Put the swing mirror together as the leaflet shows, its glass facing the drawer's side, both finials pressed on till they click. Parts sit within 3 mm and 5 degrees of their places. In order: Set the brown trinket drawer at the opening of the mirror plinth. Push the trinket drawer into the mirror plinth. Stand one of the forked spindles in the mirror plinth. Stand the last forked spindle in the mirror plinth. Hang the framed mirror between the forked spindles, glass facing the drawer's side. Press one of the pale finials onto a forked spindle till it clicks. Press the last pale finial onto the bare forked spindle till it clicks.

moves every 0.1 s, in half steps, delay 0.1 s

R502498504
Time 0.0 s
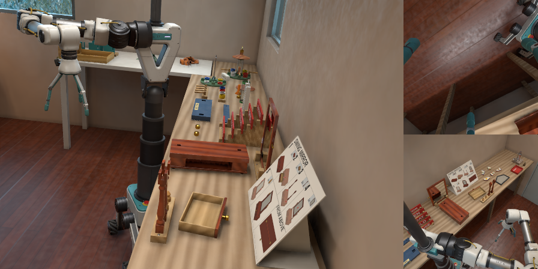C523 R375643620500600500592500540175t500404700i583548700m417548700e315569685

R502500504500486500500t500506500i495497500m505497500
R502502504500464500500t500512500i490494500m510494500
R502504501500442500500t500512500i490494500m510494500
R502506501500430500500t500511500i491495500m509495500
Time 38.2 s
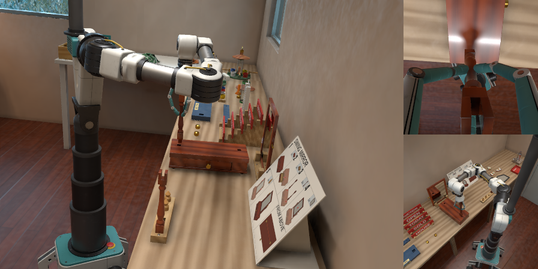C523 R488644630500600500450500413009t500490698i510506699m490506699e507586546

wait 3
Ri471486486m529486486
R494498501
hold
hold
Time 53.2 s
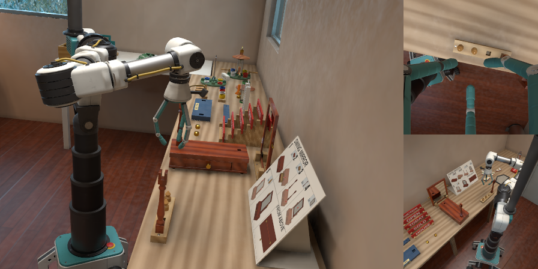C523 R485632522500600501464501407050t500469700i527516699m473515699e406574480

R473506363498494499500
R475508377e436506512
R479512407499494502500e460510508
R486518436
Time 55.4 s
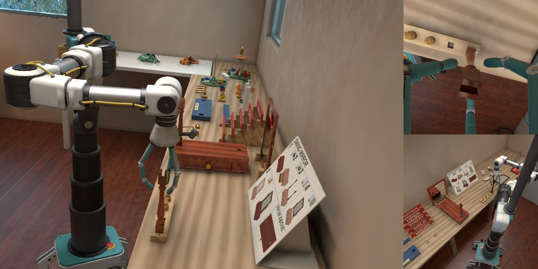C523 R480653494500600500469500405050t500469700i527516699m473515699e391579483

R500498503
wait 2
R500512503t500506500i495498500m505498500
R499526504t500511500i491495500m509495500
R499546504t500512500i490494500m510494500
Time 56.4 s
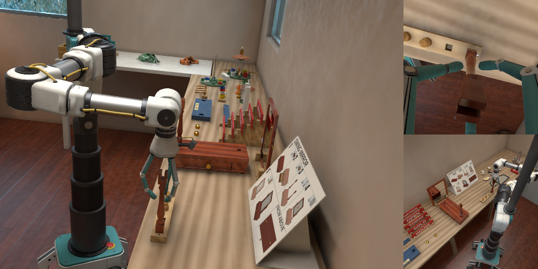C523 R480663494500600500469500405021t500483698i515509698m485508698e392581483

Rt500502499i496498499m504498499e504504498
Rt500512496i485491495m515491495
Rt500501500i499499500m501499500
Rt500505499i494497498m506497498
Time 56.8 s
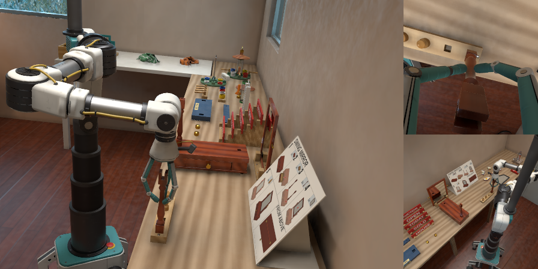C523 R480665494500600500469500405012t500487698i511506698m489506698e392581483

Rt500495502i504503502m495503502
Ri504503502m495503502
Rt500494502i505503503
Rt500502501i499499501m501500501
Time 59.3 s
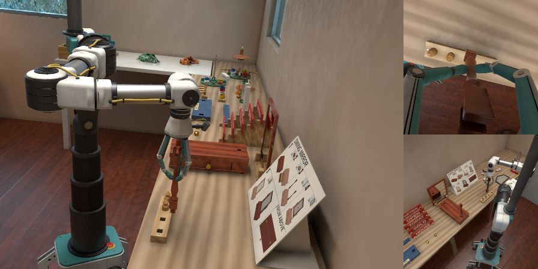C523 R492652515500600500467500406009t500490698i510507699m490506699e413579480

R570476631500530500500
R569478633500536500500
R570478631501546498500
R570478631501552498500
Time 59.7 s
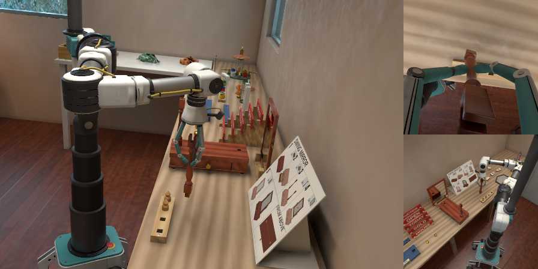C523 R504648535500600500453499412009t500490698i510507699m490506699e436578482

R569478633501560498500
R569478633501566498500
R569480633500570500500t500520493i472482486m528486487
R567480632500572500500
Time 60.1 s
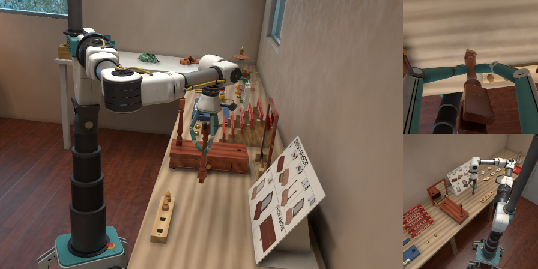C523 R515645556500600500427500432009t500490698i510506699m490506699e460578491

R567480632501570498500
R567480632501566498500
R567480632501562498500
R567482632501556498500
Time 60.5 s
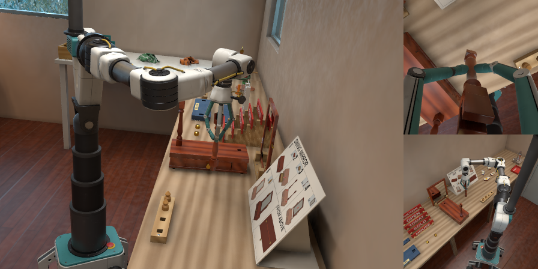C523 R527643576500600500407500463009t500490699i510506699m490506699e480579505

R567484632498552499500
R567484632498548499500
R567482632500544497500
R567484632501542498500
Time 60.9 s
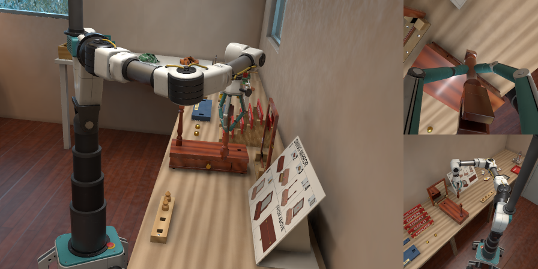C523 R538641597500600500400499491009t500490699i510506699m490506699e496579523

R566484630501540498500
R566486628501538498500
R559488620501534498500
R552494606500530497500
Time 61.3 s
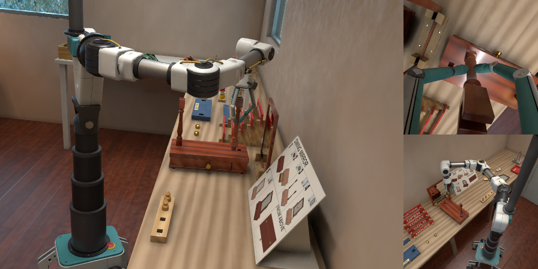C523 R549639617499600500401499513009t500490699i510506699m490506699e506579544

R537502578500524497500
R524514549500518497500
R511526525e506486521
R502532510
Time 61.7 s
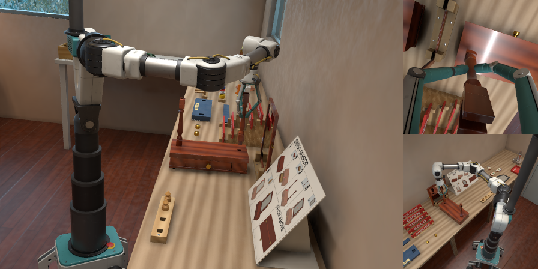C523 R556640629500600500403500526009t500490699i510506699m490506699e509578554

R499524504t500519493i471483485
hold
hold
hold
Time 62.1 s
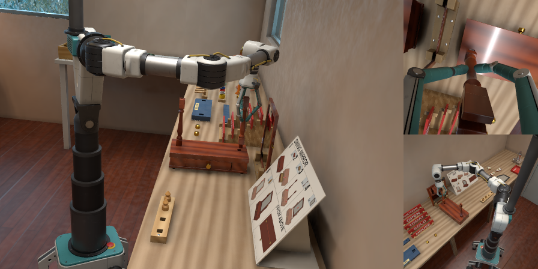C523 R556644630500600500404500527009t500490699i510506699m490506699e509577554

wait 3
R494498501
R493496499
hold
hold
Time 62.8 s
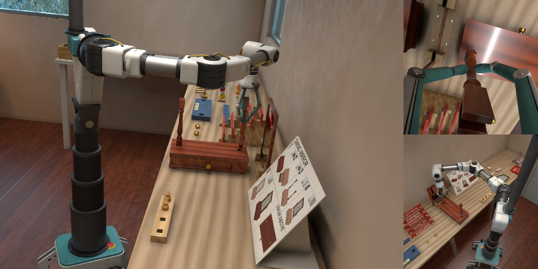C523 R556644630500600500404500527009t500490699i510506699m490506699e509577554

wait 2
R494498501
R493502499500496500500
R493504499
R494506498
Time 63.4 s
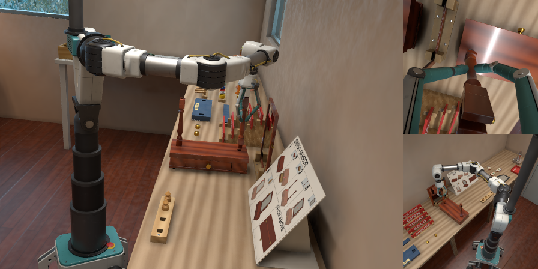C523 R555644630500600500403500526009t500490699i510506699m490506699e509577553

R496508499
R496508499
R496508502
R496508502
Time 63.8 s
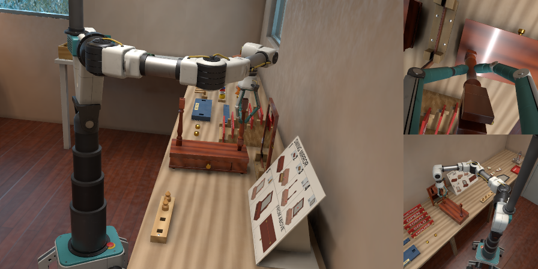C523 R555646629500600500403500525009t500490699i510506699m490506699e509578553

R496508502
R499510502499500502500
R502512501
R502512501500500503500
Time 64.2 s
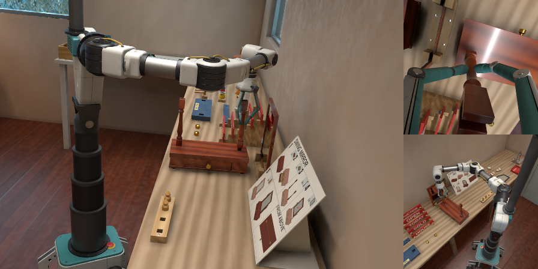C523 R555648629500600500403500525009t500490699i510506699m490506699e509579554

R502512501500500503500
R499512502
R499510502499500502500
R497510503
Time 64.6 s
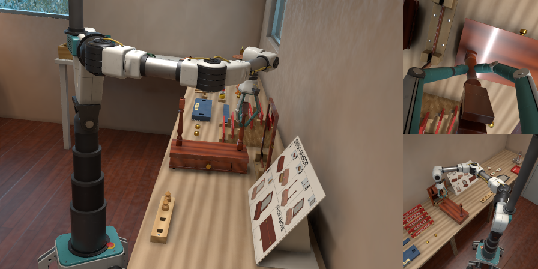C523 R556650629498600500403498525009t500490699i510506699m490506699e509580554

R497508503
R496506502
R497504500
hold
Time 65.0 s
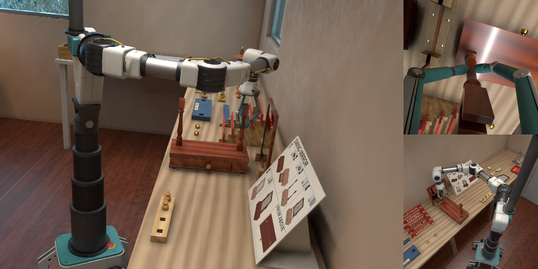C523 R556651630498600499403498525009t500490699i510506699m490506699e509580555

R497498500
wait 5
Rt500517494i473485487m526487488
Rt500507498i488493495m512494496
Rt500499500i500500501m500500501
Rt500499500i501500500m499501500
Rt500499500i501501500m499501500
Rt500498499i501501499m499501499
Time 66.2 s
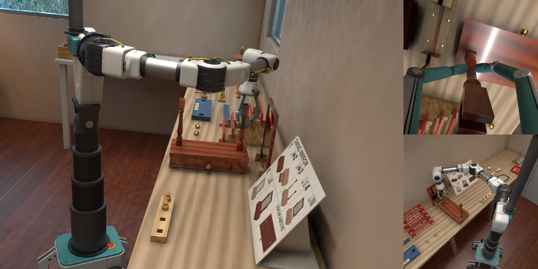C523 R556651630498600499403498525014t500488699i512507700m488507700e509580555

Rt500496500i503502500m497502500
Rt500491500i507504500m492504500
Rm493503500
Rt500495501i504502500
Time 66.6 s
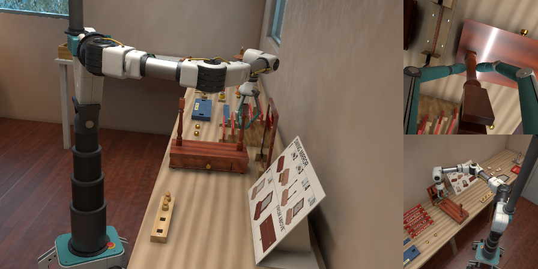C523 R556652629498600499403498525026t500481699i517510700m483510699e509581555

hold
hold
hold
hold
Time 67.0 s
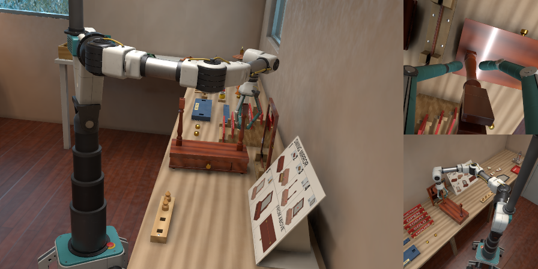C523 R556652629498600499403498525031t500478700i519511700m481511699e509580555

R496478502t500497500i503501500m498501500
R496460502t500492500i507504500m493504500
R496440502t500490500i509505500m491505500
R496432502
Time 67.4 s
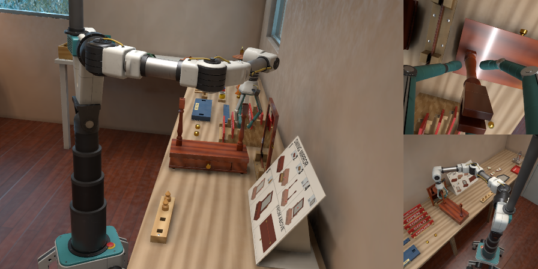C523 R556648630498600499403498525041t500473700i523514700m477513699e509579555

R499426502
R497424500
R497420500
R496418502
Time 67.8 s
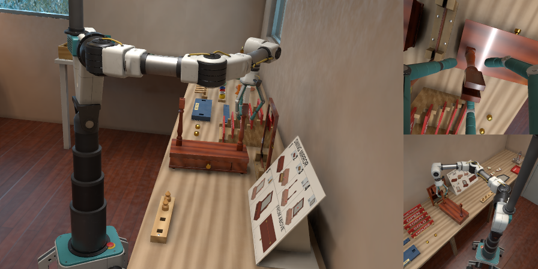C523 R556637630498600499403498525052t500468700i528517700m471516699e509574555

R496416502
R499420502
R507430498500498500500
R519442493500496500500
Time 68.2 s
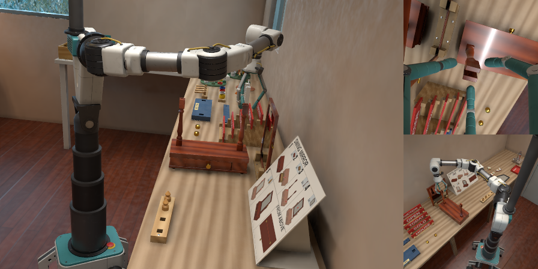C523 R556625630498600500403498525052t500468700i528517700m471516699e509569557

R546446486501488498500
R569448480500480497500
R591450475501474496500
R603458474501472496500
